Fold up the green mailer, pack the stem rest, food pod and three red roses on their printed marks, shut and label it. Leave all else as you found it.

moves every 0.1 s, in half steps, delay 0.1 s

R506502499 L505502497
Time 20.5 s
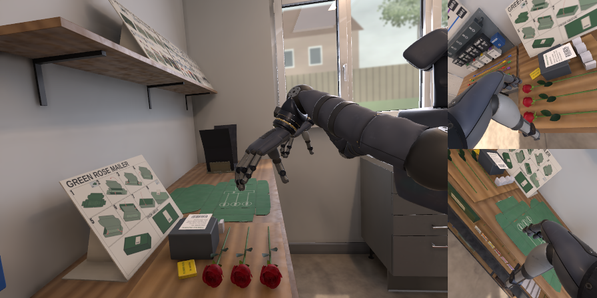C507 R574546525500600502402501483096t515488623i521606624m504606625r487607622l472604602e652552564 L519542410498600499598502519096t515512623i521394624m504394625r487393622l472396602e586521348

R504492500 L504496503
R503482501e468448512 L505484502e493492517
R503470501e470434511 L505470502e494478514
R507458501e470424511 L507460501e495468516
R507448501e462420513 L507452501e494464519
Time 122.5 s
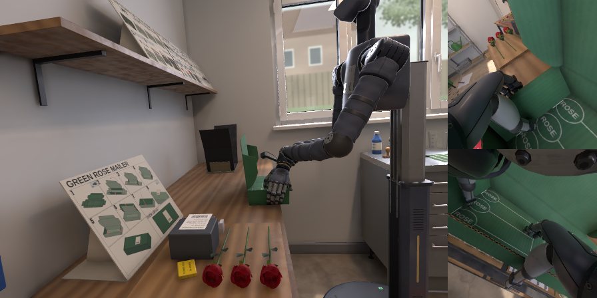C507 R558593567493599492401494512096t515488623i521606624m504607625r488607621l472605602e654542612 L542591521474596496534513593059t515496624i521423625m504423625r487422622l472419609e594531476

Li500505500m500505500r500505500l500504500
Li500505500m500505500r500505500l500505500
Li500505500m500505500r500505500l500504500
Li500505500m500505500r500505500l500504500
Rm500482503 Li500505500m500505500r500505500l500505500
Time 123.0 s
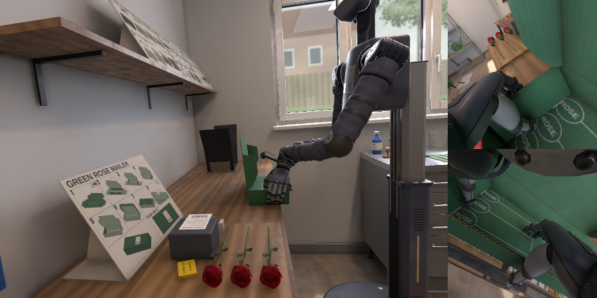C507 R558593567493599492401494512096t515488623i521606624m504607625r488607621l472605602e654542612 L542591521474596496534513593051t516497625i521431625m504431626r487431622l472426609e594531476

Li500505500m500505500r500505500l500505500
Rt499501500 Li500505500m500505500r500505500l500505500
Li500505500m500505500r500505500l500505500
Rm499482503 Li500505500m500506500r500505500l500505500
Li500505500m500506500r500505500l500505500
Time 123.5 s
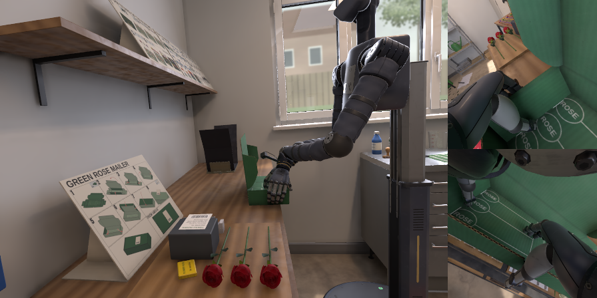C507 R558593567493599492401494512096t515489623i521606624m504607625r488607621l472605602e654542612 L542591521474596496534513593043t515497624i521439625m504439626r487439622l472434609e594531476

Li500505500m500506500r500505500l500506500
Rt500499500 Li500505500m500506500r500505500l500506500
Li500506500m500506500r500505500l500506500
Li500506500m500505500r500505500l500506500
Rt501501500 Lt500487500i500505498m500502499r500506500l501508500
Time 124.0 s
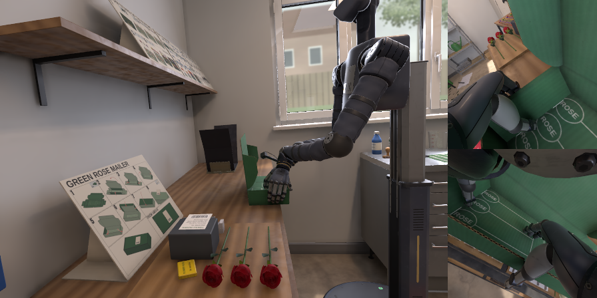C507 R558593567493599492401494512096t515487623i521606624m504607625r488607621l472605602e654542612 L542591521474596496534513593036t516497624i521445626m504447626r487446622l472442609e594531476

Lt501470497i499512494m500504496
Lt503455491i499519489m500508494
Lt502470494i499516491m500505496
Lt501473494i500518491m501506497
Rm500483502 Lt502473493i501520490m501507496
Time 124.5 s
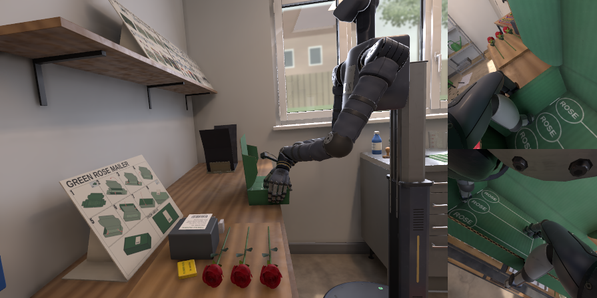C507 R558593567493599492401494512096t516488623i521606624m504606625r488607621l472605602e654542612 L542591521474596496534513593018t515482624i517448624m504450623r487451622l473449609e594531476

Rt499500500 Lt502478495i502517492m501506497
Lt503471492i500525490m501513497r500502500l500502500
Lt503468490i497526488m501513496
Lt503466487i495527486m501512495
L497500508500502500500t503466485i496527483m502511493
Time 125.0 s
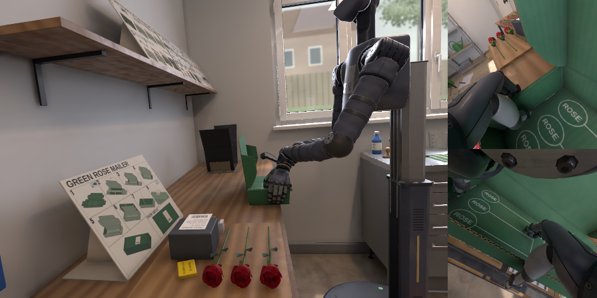C507 R558593567493599492401494512096t515488623i521606624m503606625r488607621l472605602e654542612 L542591520474596495533514593004t516473623i521453625m504456624r487452622l473450609e594531475

hold
R498502501500500500500 L498502501500500500500
Rt500501500m501484503
R498504501m501494501 L499500503i496526484
Rt500501500m501501501
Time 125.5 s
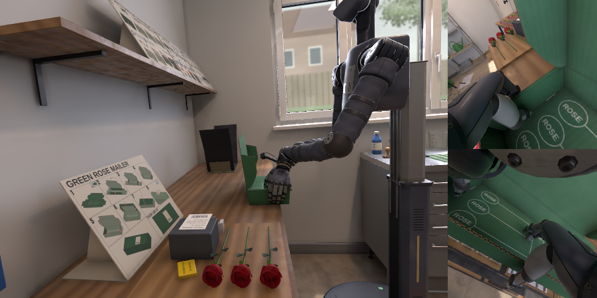C507 R557593567491599493401492512096t515488623i521606624m504593627r488607621l472605602e654542611 L542591520474596495533514593003t516473623i521454624m504457623r487453622l473451609e594532475

Rt500502500m501503500
Rt500503500m501506500
Rt500503500m500508499
R505514502498500492500t500502501m500509499 L498502505
R514526502497500486500t500498501m500509499 L499502507500502500500
